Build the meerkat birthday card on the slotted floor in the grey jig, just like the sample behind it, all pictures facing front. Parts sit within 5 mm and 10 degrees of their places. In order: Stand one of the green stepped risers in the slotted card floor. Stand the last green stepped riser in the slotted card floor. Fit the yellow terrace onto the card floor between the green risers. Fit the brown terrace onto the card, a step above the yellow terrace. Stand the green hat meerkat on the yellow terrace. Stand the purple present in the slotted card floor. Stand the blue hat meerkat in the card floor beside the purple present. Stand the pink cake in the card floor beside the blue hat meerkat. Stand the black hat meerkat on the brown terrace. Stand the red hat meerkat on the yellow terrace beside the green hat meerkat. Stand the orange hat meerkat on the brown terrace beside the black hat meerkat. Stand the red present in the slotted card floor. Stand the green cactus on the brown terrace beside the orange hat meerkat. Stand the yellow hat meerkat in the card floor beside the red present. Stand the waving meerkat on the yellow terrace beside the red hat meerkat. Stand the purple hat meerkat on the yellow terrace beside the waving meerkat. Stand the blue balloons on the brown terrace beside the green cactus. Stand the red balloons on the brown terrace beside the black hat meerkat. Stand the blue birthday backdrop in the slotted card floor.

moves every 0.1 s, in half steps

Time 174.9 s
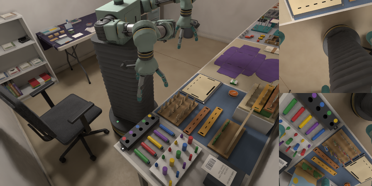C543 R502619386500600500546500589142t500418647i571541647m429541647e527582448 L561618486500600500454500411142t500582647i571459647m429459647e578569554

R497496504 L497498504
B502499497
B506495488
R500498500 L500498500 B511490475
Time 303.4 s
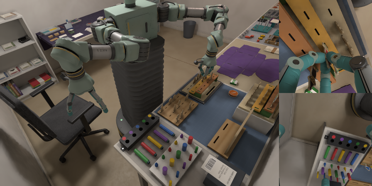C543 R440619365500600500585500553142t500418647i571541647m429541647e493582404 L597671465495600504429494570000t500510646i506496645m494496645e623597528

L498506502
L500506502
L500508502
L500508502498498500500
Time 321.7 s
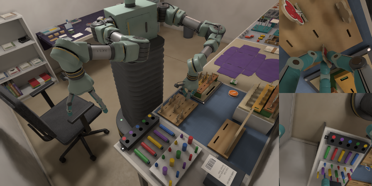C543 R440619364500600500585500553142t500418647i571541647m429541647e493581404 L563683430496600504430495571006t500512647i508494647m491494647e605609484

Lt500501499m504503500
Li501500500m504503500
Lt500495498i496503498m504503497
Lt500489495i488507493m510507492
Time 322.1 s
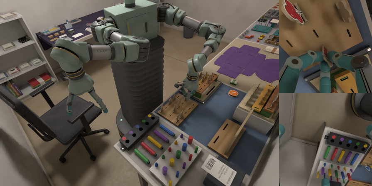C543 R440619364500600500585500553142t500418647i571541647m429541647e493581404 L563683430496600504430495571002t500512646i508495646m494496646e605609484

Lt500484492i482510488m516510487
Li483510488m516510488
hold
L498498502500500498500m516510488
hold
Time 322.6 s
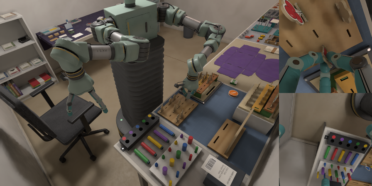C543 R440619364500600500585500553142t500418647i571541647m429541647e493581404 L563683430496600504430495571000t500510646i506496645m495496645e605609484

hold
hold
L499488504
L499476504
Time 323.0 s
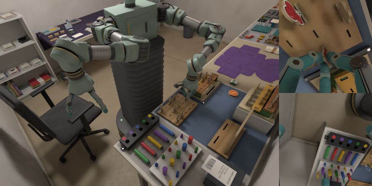C543 R440619364500600500585500553142t500418647i571541647m429541647e493581404 L562683430497600504430495571000t500510646i506496645m495496645e605609483

L501456506
L502440511
L506432523
L512434539
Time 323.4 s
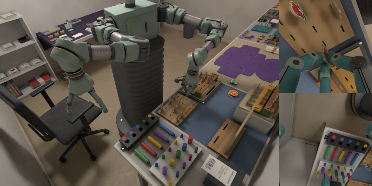C543 R440619364500600500585500553142t500418647i571541647m429541647e493581404 L563674432497600504430495571000t500510646i506496645m495496645e607604484

L517448564
L524464585e543488570
L529486600
L529506602
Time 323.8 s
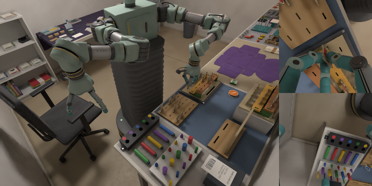C543 R440619364500600500585500553142t500418647i571541647m429541647e493582404 L567669445497600503430495571000t500510646i506496645m495496645e613600494

L526526588
L519542566
L511552542
L504554523
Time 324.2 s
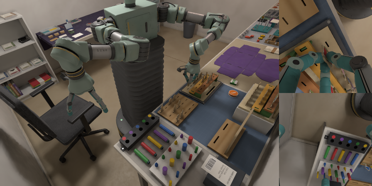C543 R440619365500600500585500553142t500418647i571541647m429541647e493582404 L571676455497600504430495571000t500510646i506496645m495496645e617603505

L500542512
L499524504
hold
hold
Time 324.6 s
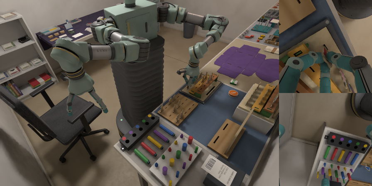C543 R440619364500600500585500553142t500418647i571541647m429541647e493582404 L571680456497600504430495571000t500510646i506496645m495496645e617606506

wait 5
L498498500
L498502500500502502500
L498504502498504502500
L500506502
L500506502
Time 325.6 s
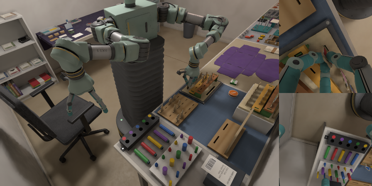C543 R440619364500600500585500553142t500418647i571541647m429541647e493582404 L571681456496600503431495572000t500510646i506496645m495496645e617607507

L500506502
L498506502
L498508502
L498510502
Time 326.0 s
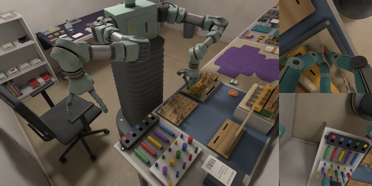C543 R440619364500600500585500553142t500418647i571541647m429541647e493582404 L571682456496600503431495572000t500510646i506496645m495496645e617608507

L500512502
L500510502
hold
hold
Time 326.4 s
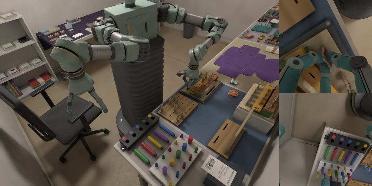C543 R440619365500600500585500553142t500418647i571541647m429541647e493582404 L571684456496600503431495572000t500510646i506496645m495496645e617609507

Lt500488493i486509490m515509489
Lt500494497i493504496m507504496
Lt500501500i501500500m499500500
Lt500502500i501499500m499499500
Lt500503500i502499500m498499500
Lt500503500i503498500m497498500
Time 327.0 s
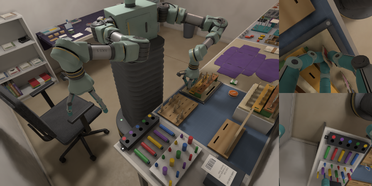C543 R440619364500600500585500553142t500418647i571541647m429541647e493582404 L571685456496600503431495572005t500513646i508495645m493495646e617609507

Lt500505500i505497500m493497500
Lt500503500i505498501
Lt500502500i505498501m495498501
hold
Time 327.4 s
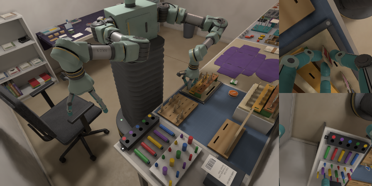C543 R440619365500600500585500553142t500418647i571541647m429541647e493582404 L571685456496600503431495572016t500517646i513492646m487492646e617609507

hold
Lm499499500
L498496502
hold
L498494502
L500486502
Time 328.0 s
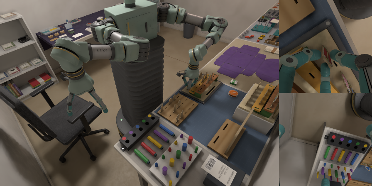C543 R440619364500600500585500553142t500418647i571541647m429541647e493582404 L571684456496600503431495572018t500517646i515491646m485491646e617609507

L500472500
L498450500
L494428497
L486418489
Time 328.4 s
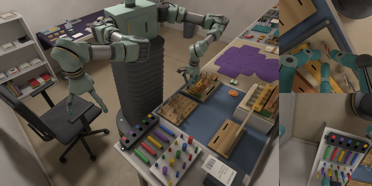C543 R440619365500600500585500553142t500418647i571541647m429541647e493582404 L571676456496600503431495572018t500517646i515491646m485491646e618605507

L475418480
L456432462502498500500
L436448444
L421466428
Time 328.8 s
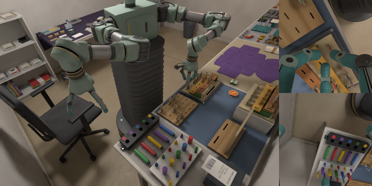C543 R440619365500600500585500553142t500418647i571541647m429541647e493582404 L563666449496600503431495572018t500517646i515491646m485491646e615599499

L409484417
L409500417e433518393
L412516422500498500500
L428534437
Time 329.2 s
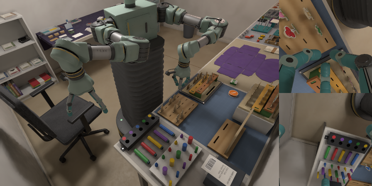C543 R440619364500600500585500553142t500418647i571541647m429541647e493582404 L549666435496600504430494571018t500517646i515491646m485491646e605600481

L447548454
L470560475
L486568489498500500500
L494564497
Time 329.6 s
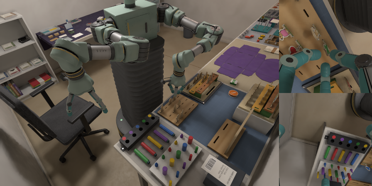C543 R440619364500600500585500553142t500418647i571541647m429541647e493582404 L543676430496600504430494571018t500517646i515491646m485491646e598606474

L498552502
L500532502
hold
hold
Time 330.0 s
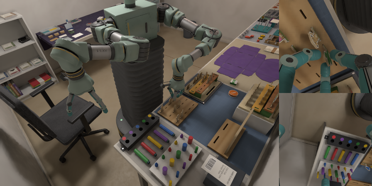C543 R440619364500600500585500553142t500418647i571541647m429541647e493582404 L543682430496600504430494571018t500517646i515491646m485491646e597611474

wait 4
L501498504
hold
hold
hold
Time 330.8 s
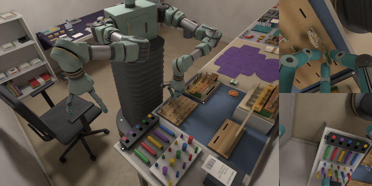C543 R440619364500600500585500553142t500418647i571541647m429541647e493582404 L543682430496600504430495571018t500517646i515491646m485491646e597611475

Lt500499500i499501500m501501500
Lt500496500i496502500m504503500
hold
Lt500496500i496502500m504502500
Lt500496500i496503500m504502500
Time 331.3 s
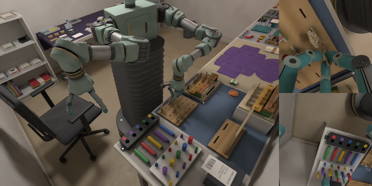C543 R440619364500600500585500553142t500418647i571541647m429541647e493582404 L543682430496600504430495571009t500513646i511493646m489494647e597611475

Lt500496500i496503500m504502500
Lt500496500i496503500m504503500
Lt500501500i495503500m500501500
Li495503499
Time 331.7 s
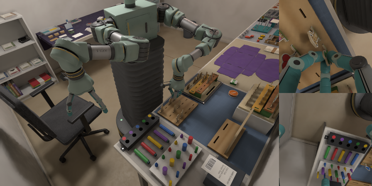C543 R440619364500600500585500553142t500418647i571541647m429541647e493582404 L543682430496600504430495571004t500512647i507495648m491495647e597611475

Lt500493497i494504496m507504496
Lt500486494i490507492m514508491
Lt500482490i484510487m520511486
Lt500484491m518512487
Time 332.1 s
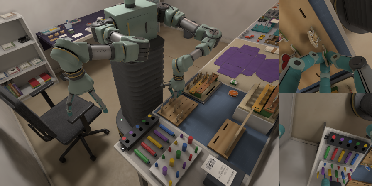C543 R440619364500600500585500553142t500418647i571541647m429541647e493582404 L543682430496600504430495571000t500509646i505496646m494495646e597611475

Li484511488
hold
Li485512488
hold
hold
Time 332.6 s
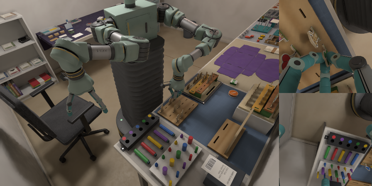C543 R440619364500600500585500553142t500418647i571541647m429541647e493582404 L543682431496600504430495571000t500509646i505496646m494496646e597611475

hold
L500488502
L500476502
L505452505
L511430506
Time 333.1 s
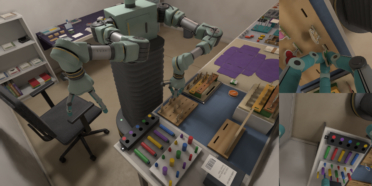C543 R440619364500600500585500553142t500418647i571541647m429541647e493582404 L544678431496600504430495571000t500509646i505496646m494496646e598609475

L530416513e526452517
L550410519
L576416529
L596426535
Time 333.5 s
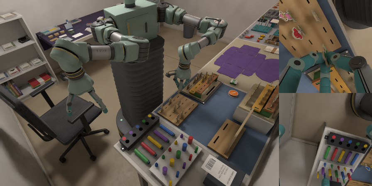C543 R440619364500600500585500553142t500418647i571541647m429541647e493581404 L552664433496600503430495571000t500509646i505496646m494496646e603600479

L611440539i486513489m517511488
L617450540
L620462543
L622470543
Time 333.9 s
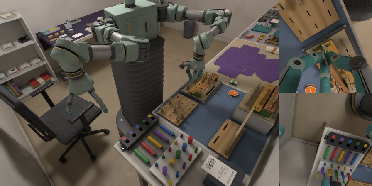C543 R440619364500600500585500553142t500418647i571541647m429541647e493582404 L572656440496600503430495571000t500509646i506496646m494496646e613592493

L619484543
L611498539
L590518532
L569536526
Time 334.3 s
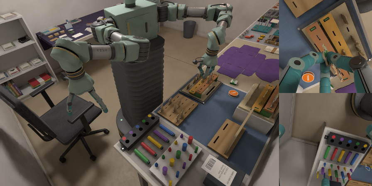C543 R440619365500600500585500553142t500418647i571541647m429541647e493582404 L590657446496600504430494571000t500509646i506496646m494496646e619589507

L542550515500500498500
L523556510
L508544503
hold
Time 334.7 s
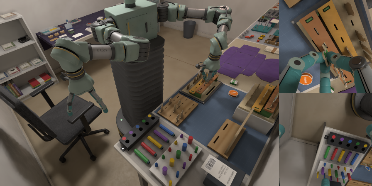C543 R440619364500600500585500553142t500418647i571541647m429541647e493582404 L594665447496600504430495571000t500509646i506496646m494496646e620594510

hold
L498500502
hold
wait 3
L496496501t499485492i487514489
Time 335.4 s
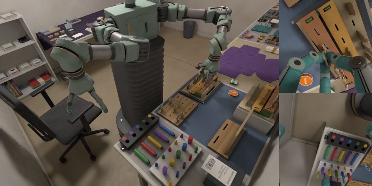C543 R440619365500600500585500553142t500418647i571541647m429541647e493582404 L594666447496600504430495571000t500509646i506496646m494496646e620594510

hold
hold
Lt499484491
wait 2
L498498502500498500500
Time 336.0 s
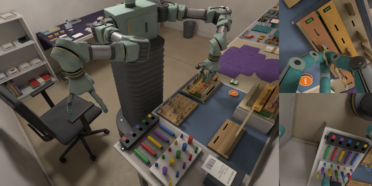C543 R440619365500600500585500553142t500418647i571541647m429541647e493582404 L594666447496600504430495571000t500510647i506497646m495496645e620594510

L498502502500494502500
L498506502500492502500
L500506502500492502500
L500506502
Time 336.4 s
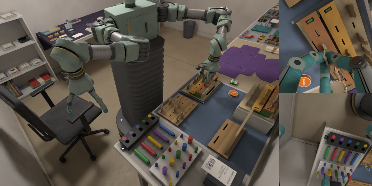C543 R440619365500600500585500553142t500418647i571541647m429541647e493582404 L594667447495600504427494569000t500510647i506497646m495496645e620595510

L500504502
L498506502
L498508502
L498510502
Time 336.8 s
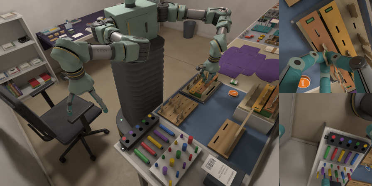C543 R440619365500600500585500553142t500418647i571541647m429541647e493582404 L594668447495600503427494568000t500510647i506497646m495496645e620596510

L498512502t499484491i487513489e497520495
L498510502t499484491e497514493
Lt499484491e498512498
Lt499484491
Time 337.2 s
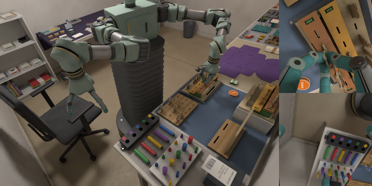C543 R440619365500600500585500553142t500418647i571541647m429541647e493582404 L594670447495600503427494568000t500510646i506497646m495496645e620598510

L500500502t499484491
Lt499484491
Lt499484491
Lt499489494i491508494m511507493
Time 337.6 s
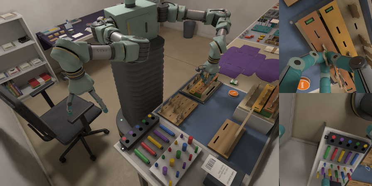C543 R440619364500600500585500553142t500418647i571541647m429541647e493582404 L594670447495600503427494568000t500510647i506497646m495496645e620598510

Lt500497499i498502499m503502499
Lt500501500i501500500m499500500
Lt500502500i502499500m498499500
Lt500503499i503499499m497499499
Lt500505500i505497500m495497500
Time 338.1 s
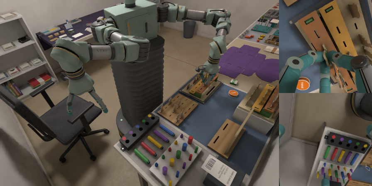C543 R440619364500600500585500553142t500418647i571541647m429541647e493582404 L594670447495600503427494568005t500513647i508495646m493494646e620598510

Lt500506499i507496500m492496500
Lt500503500m494497501
Lm496499501
hold
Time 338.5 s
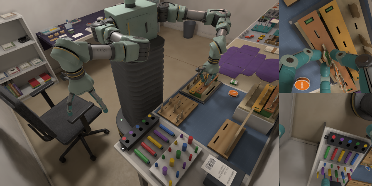C543 R440619365500600500585500553142t500418647i571541647m429541647e493582404 L594671447495600503427494568018t500518647i515491646m485491646e620598510

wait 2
L498496500
hold
L498490500
L500476502
L498456502
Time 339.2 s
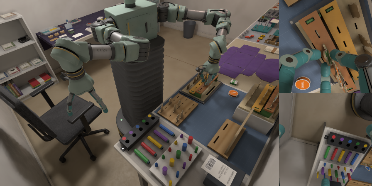C543 R440619365500600500585500553142t500418647i571541647m429541647e493582404 L594669447495600503427494568019t500518647i515491646m485491647e620598510

L496430499
L489414492
L477414480
L460426461500502500500
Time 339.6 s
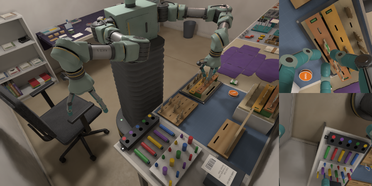C543 R440619365500600500585500553142t500418647i571541647m429541647e493582404 L593658445495600503427494568019t500518647i515491646m485491647e620591510

L440446435
L421464415
L409484401500502498500
L402498396
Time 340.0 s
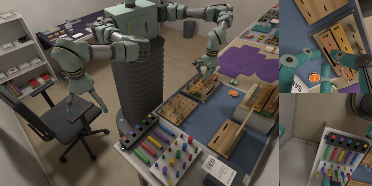C543 R440619364500600500585500553142t500418647i571541647m429541647e493582404 L582651433495600504427494569019t500518647i515491646m485491647e614587495

L401508394500504498500
L401514394
L402518396e408522385
L404524398498502500500e402526394
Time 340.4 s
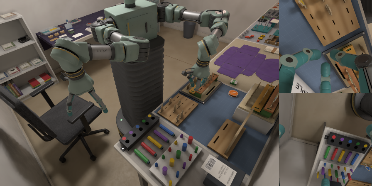C543 R440619364500600500585500553142t500418647i571541647m429541647e493582404 L566653415496600504429494570019t500518647i515491646m485491647e601588475

L409536401e399536406
L418550411498502500500
L433568430
L452584451498502500500
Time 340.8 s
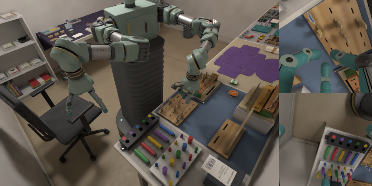C543 R440619364500600500585500553142t500418647i571541647m429541647e493581404 L552660400496600504429494570019t500517647i515491646m485491647e584594461

L472596473
L488594488
L498576500
L500552502
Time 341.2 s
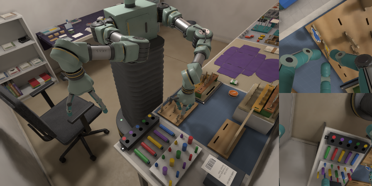C543 R440619364500600500585500553142t500418647i571541647m429541647e493581404 L548676396496600504430494571019t500517647i515491646m485491647e578604457

L501526504
L499510504
hold
hold
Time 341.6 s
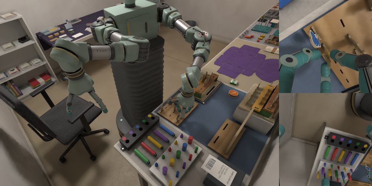C543 R440619364500600500585500553142t500418647i571541647m429541647e493581404 L548680396496600504430495571019t500517647i515491646m485491647e577606457

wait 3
L501496504
L503496505
hold
hold
